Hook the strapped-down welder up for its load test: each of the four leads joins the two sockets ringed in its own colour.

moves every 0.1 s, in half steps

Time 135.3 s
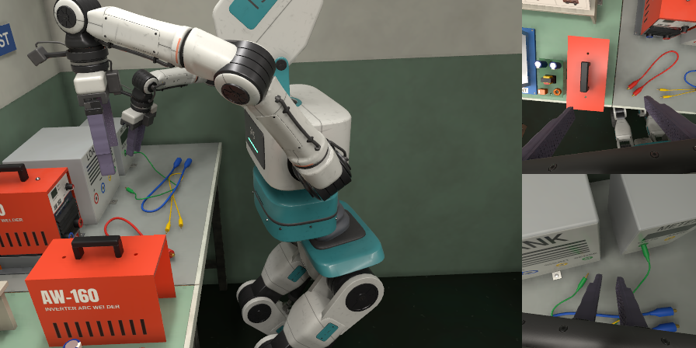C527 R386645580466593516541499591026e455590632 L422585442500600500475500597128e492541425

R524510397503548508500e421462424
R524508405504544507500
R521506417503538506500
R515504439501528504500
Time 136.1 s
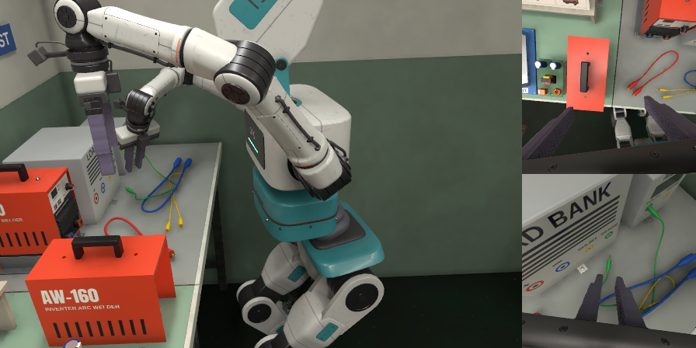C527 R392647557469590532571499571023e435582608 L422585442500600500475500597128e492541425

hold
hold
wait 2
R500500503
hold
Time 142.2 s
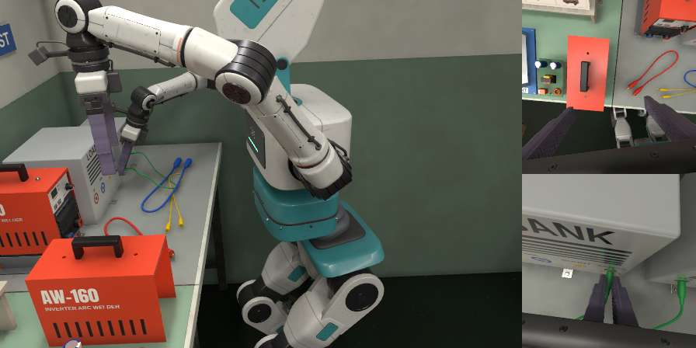C527 R375656575457590499497500600011e454594632 L423585442500600500475500597128e492541425

R479500501
R477498500
R472498500
R467498501
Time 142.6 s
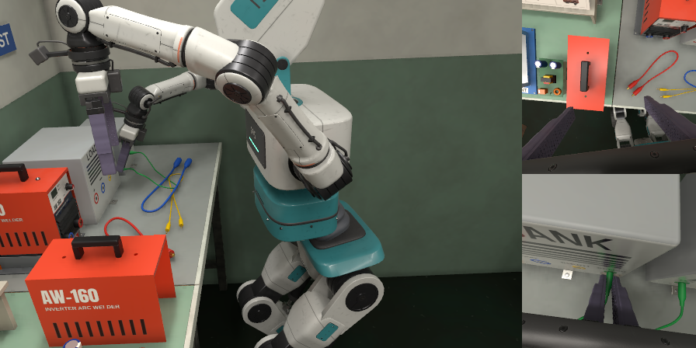C527 R375656575458591499498500600011e453593631 L423585442500600500475500597128e492541425

R463498500
R497504500500500500500
hold
hold
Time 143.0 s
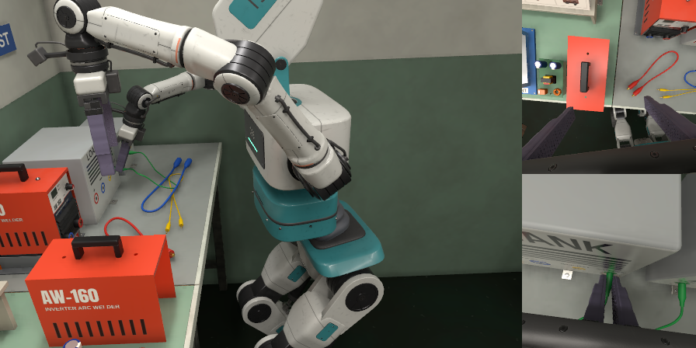C527 R374656575459591499498500600011e453593631 L422586442500600500475500597128e492541425

hold
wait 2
R501504499
R504504499
R506504500
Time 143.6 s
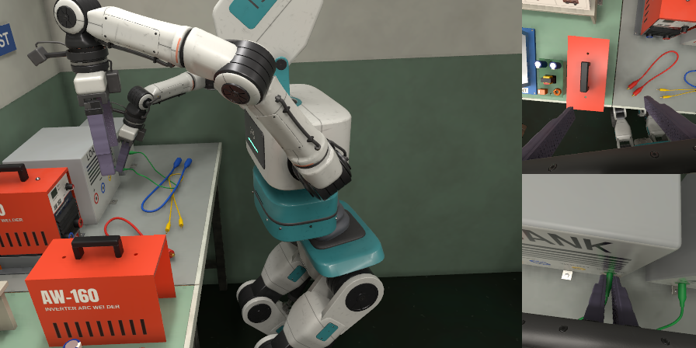C527 R374656575458591499498500600011e453594631 L422585442500600500475500597128e492541425

hold
hold
R500500500500500500500
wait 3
R500500500500500500515
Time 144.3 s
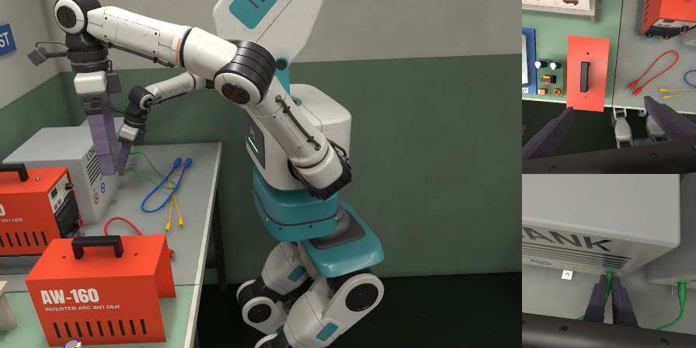C527 R374656575458591499498500600011e453594632 L422585442500600500475500597128e492541425

hold
hold
hold
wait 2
R503496500
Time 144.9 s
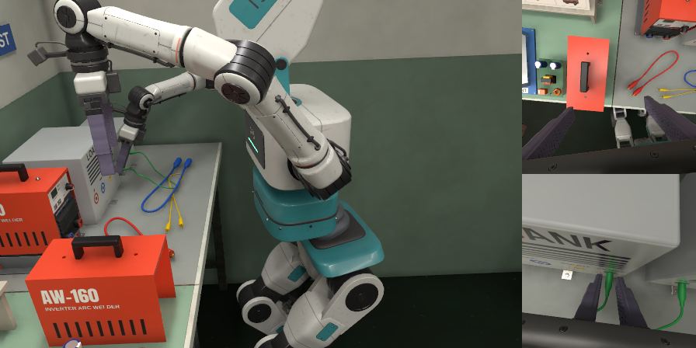C527 R374656575458591499498500600026e453594632 L422585442500600500475500597128e492541425

R514484500500500497500
R527464499500498497500
R537442491500492500500
R544438473499480501500
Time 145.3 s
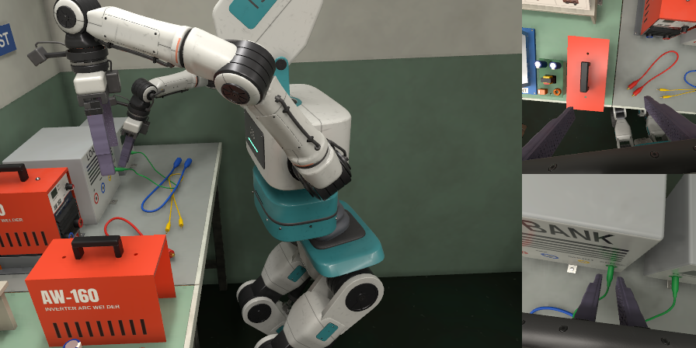C527 R380648575459591498495500600026e456593633 L422585442500600500475500597128e492541425

R539462443500458503500
R534488421499442504500
R531500412497436503500
R531500412497434503503
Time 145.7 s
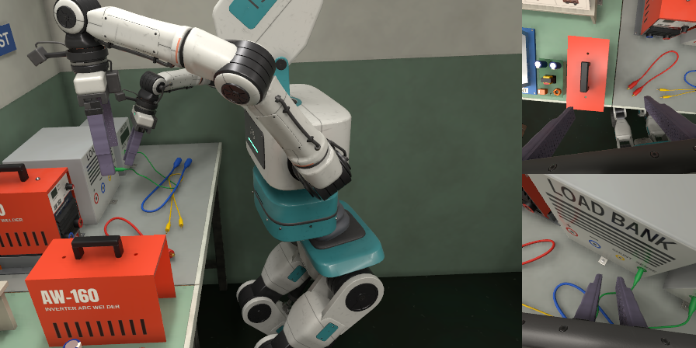C527 R388643559461590481457500590026e457593634 L422585442500600500475500597128e492541425

R531502412496434504500e487492490
R531504412496436504500
R532502414494436503500
R534502415493434501500
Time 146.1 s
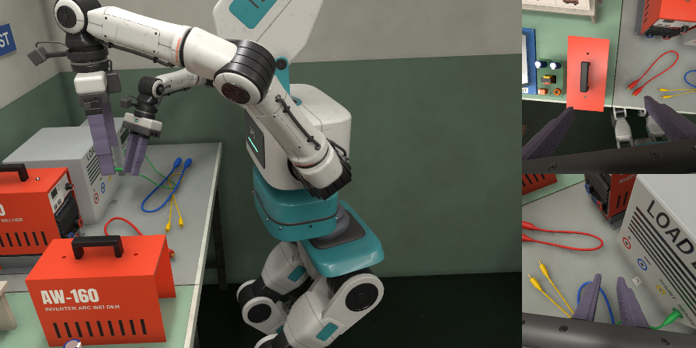C527 R396644540473588461419501558029e452591630 L422585442500600500475500597128e492541425

R535500416493434501500
R537502418494436503500
R535502419494436503500
R535502419493434501500e450498445
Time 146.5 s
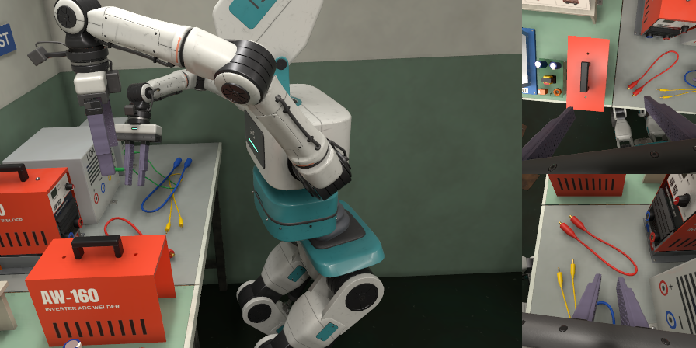C527 R404644521495586449401501512029e443592622 L422585442500600500475500597128e492541425

R538502419493434499500
R538502422494436500503
R538502425494436500500
R537502426493436499500
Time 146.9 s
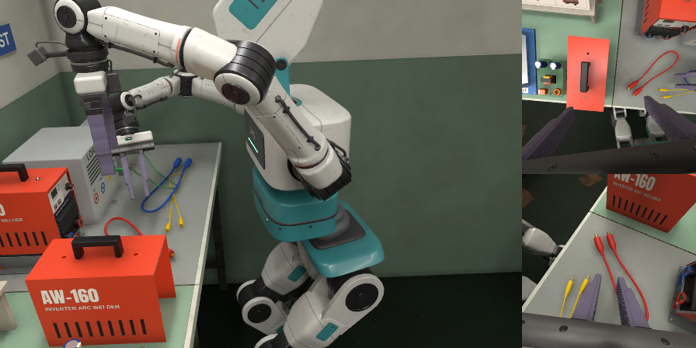C527 R412645504522584450407501462029e431593605 L422585442500600500475500597128e492541425

R534502432494442497500
R528502443496452499500
R521500459497464500500
R513502476497476500500
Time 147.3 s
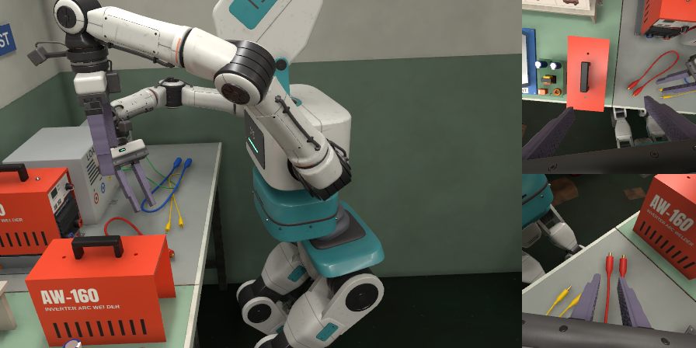C527 R419645491541582459428501431032e424596586 L422585442500600500475500597128e492541425

R504500490
hold
R500500500
hold
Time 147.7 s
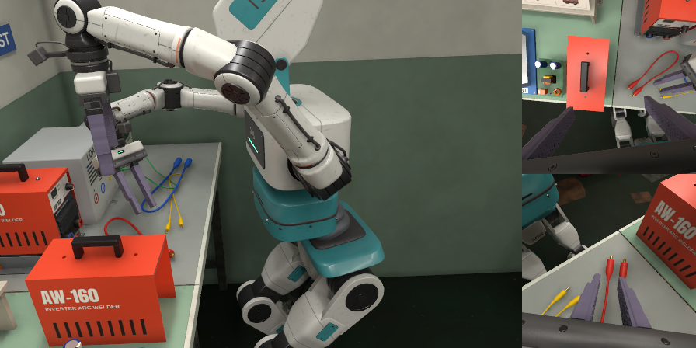C527 R420645490543581460431501427032e424596584 L422585442500600500475500597128e492541425

R501504499
R507516493501500501500e500496497
R516534484
R524552473501500501500
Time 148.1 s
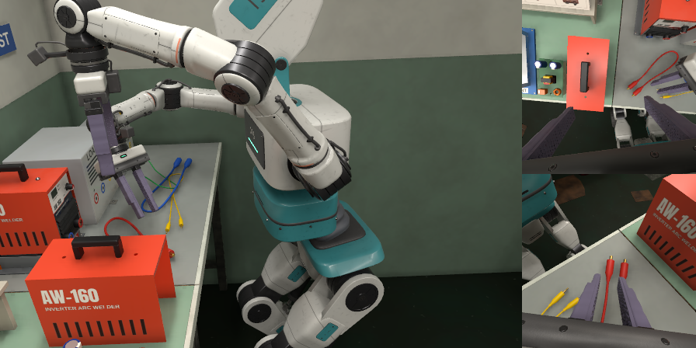C527 R421649488542582461431500427032e423596584 L422585442500600500475500597128e492541425

R530564467503500503500
R532570467
R531568469
R525554474
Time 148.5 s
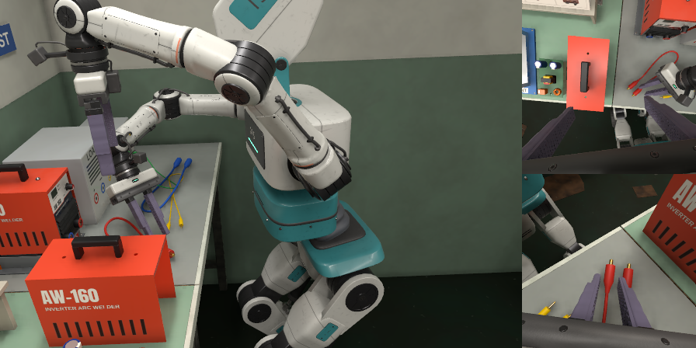C527 R428664481541583462431501427032e422603579 L422585442500600500475500597128e492541425

R520540480
R516532484
R511524489
hold
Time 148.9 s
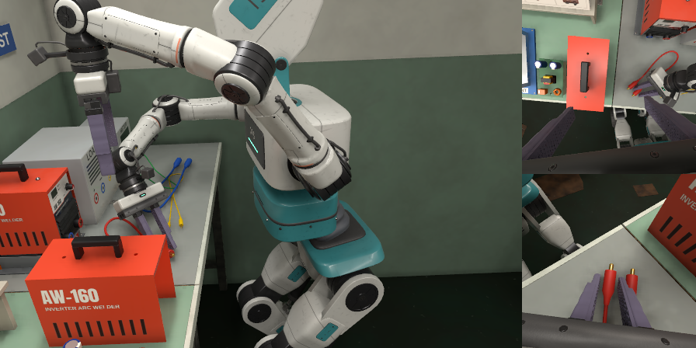C527 R432671478541583462431501427032e422606576 L422585442500600500475500597128e492541425

hold
R499498501500500500468
R500500500
R500500500
hold
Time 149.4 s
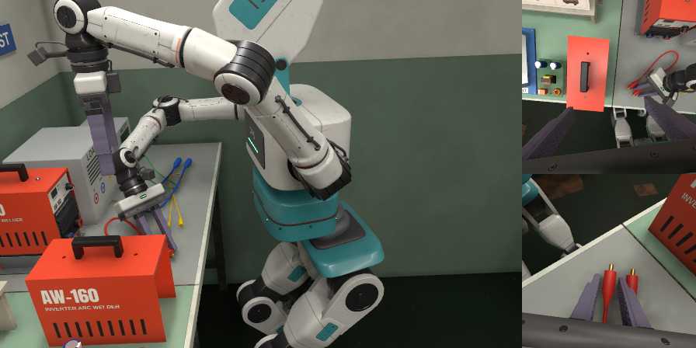C527 R432671477541583462431501427032e422606576 L422585442500600500475500597128e492541425

hold
hold
hold
hold
R492484509500504500500
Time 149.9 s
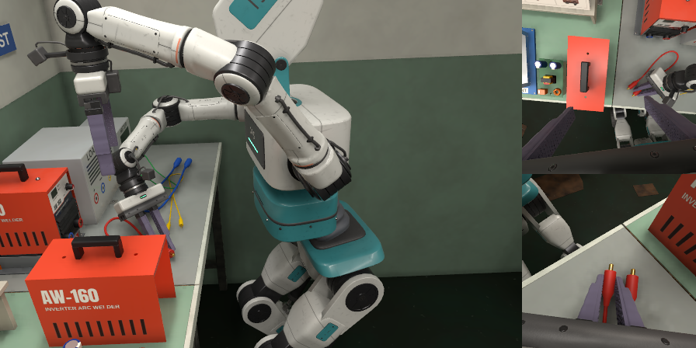C527 R432671478541583462431501428020e422606576 L422585442500600500475500597128e492541425

R480466517500512500500
R466448531500526500500e507464549
R453440541501542501500e514452571
R451456544503556503500
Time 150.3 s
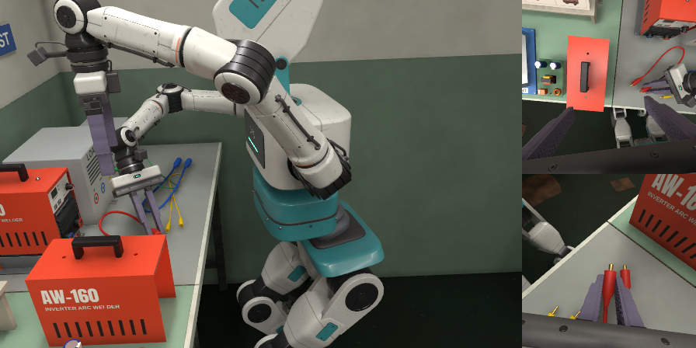C527 R423660485529583453415500447020e424599587 L422585442500600500475500597128e492541425

R453480544506564503500
R456490544504568501500
R458494543506570500500
R458496545507570499500
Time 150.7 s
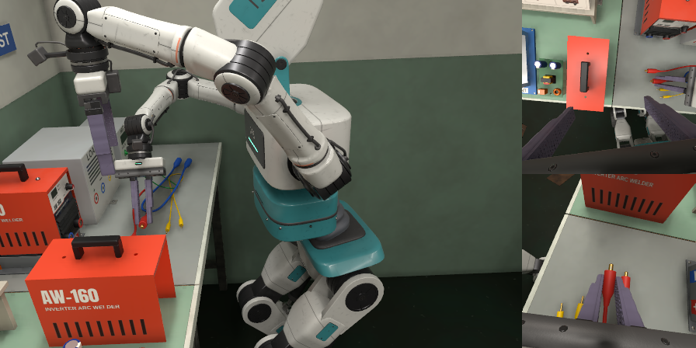C527 R414658495502585448400500497020e429592601 L422585442500600500475500597128e492541425

R458496545507570499500e521460527
R459496547507570499500e518462518
R459496550507572499500e514468511
R461498551506572497500e510474504
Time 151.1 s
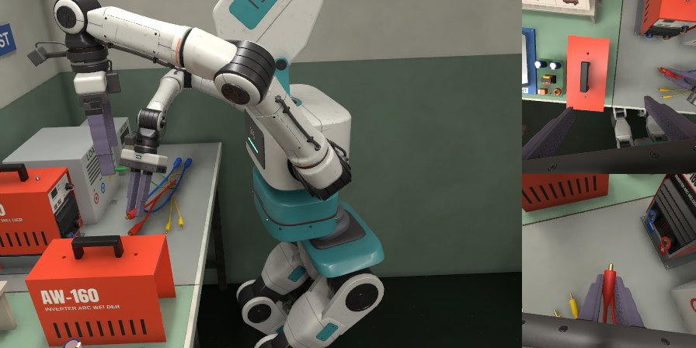C527 R404657505477588458413500549020e433584606 L422585442500600500475500597128e492541425

R461498551504570496500e506476497
R463498551504570496500
R463496551504570496500
R465496552504572496500
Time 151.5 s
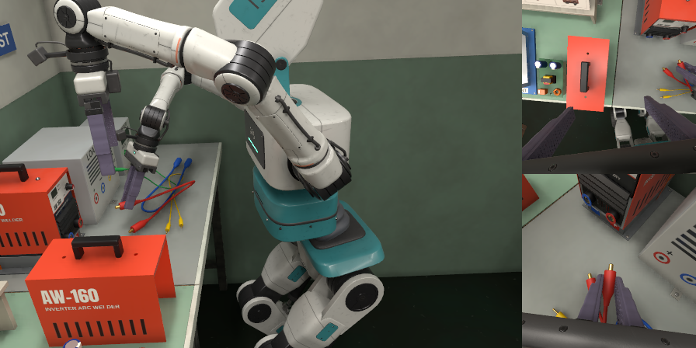C527 R396657517462590477450501587020e434580605 L422585442500600500475500597128e492541425

R465496552503570494500
R463498548503566494500e493484476
R462500541503556494500e491488475
R459502527501536496500e491498480
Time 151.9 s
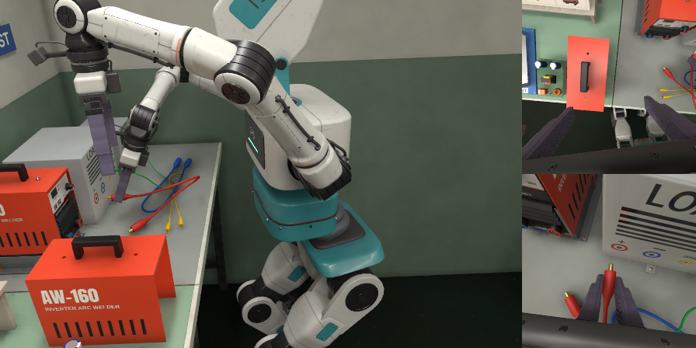C527 R387656526460591497494500600020e432578600 L422585442500600500475500597128e492541425

R462506513500516500500e493504487
R476506504500506500500
R492502500
hold
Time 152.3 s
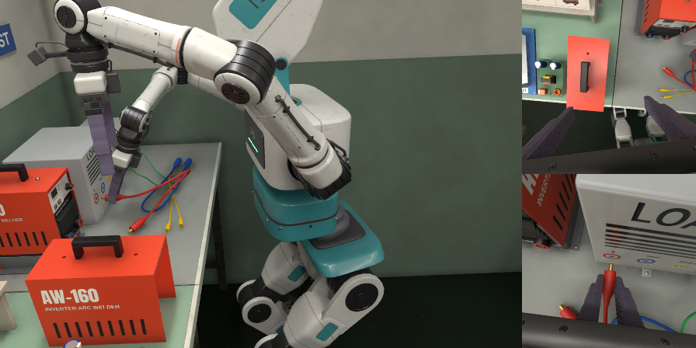C527 R383657527460592499499500600020e431578598 L422585442500600500475500597128e492541425

hold
hold
hold
hold
R500500497
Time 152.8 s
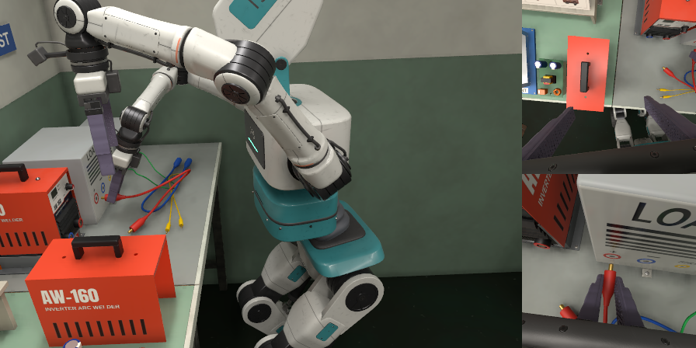C527 R383657527460592499498500600020e431578598 L422585442500600500475500597128e492541425

hold
hold
hold
R499500501
R494498500
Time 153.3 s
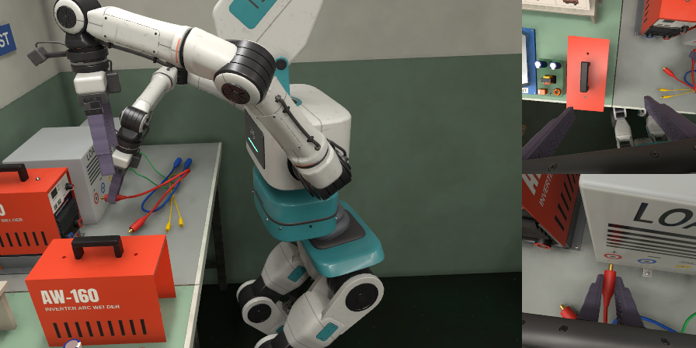C527 R383657527460592499498500600020e431578598 L422585442500600500475500597128e492541425

R490498501
R489498500
R489500500
R489500500
